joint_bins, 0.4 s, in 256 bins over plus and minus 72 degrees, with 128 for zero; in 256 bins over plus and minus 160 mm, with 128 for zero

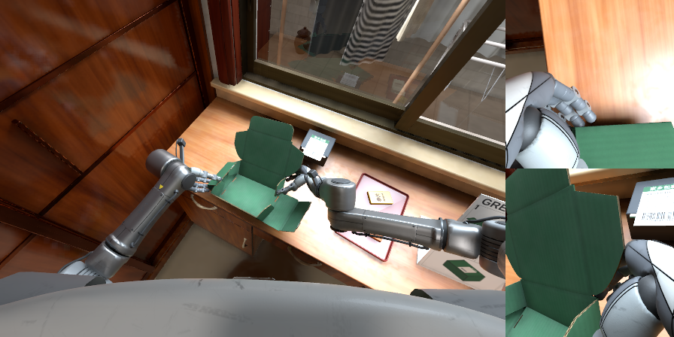R joints 24 48 -77 103 -12 -30 147, 513 -91 104, 4 79 -61, 91 -28 -30, 74, tips 10 1 134, 25 92 135, 6 90 135, -11 91 131. L joints 5 24 -27 107 31 -80 124, 520 166 81, 16 -80 -58, -13 -60 79, 68, tips 12 -9 134, 25 -92 135, 6 -94 136, -11 -93 131. Torso joints 932. Base. Head 2 58. Camera 123 1 816, 53 2 -85, 4 -100 0

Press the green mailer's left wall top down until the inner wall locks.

147 121 122 142 170 78 135 132 130 139 128 128 132 128 128 120 128 128 120 128 128 128 128 128 128 128 128 165 128 128 128 128 128 128 128 129 128 128 128 128 128 128 128 128 128 128
